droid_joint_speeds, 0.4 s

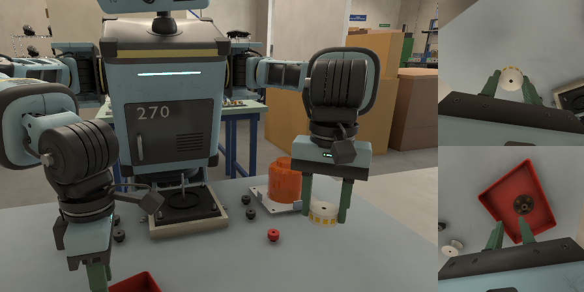R joints 115 24 -109 70 100 -76 -45, 599 -172 78, 1 -1 -100, 100 -1 1, 32. L joints 109 24 -84 65 -94 95 0, 614 185 146, 0 0 -100, -65 -76 0, 45. Torso joints 458. Base. Camera 979 -97 404, -91 26 -31, 28 96 -1

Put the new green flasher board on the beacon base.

[0.20, 0.66, -0.18, 1.29, -0.24, 0.15, 0.63, 0.71, 0.00, 0.00, 0.00, 0.00, 0.00, 0.00, 0.00, 0.68, 0.000, 0.000, 0.000, 0.000]
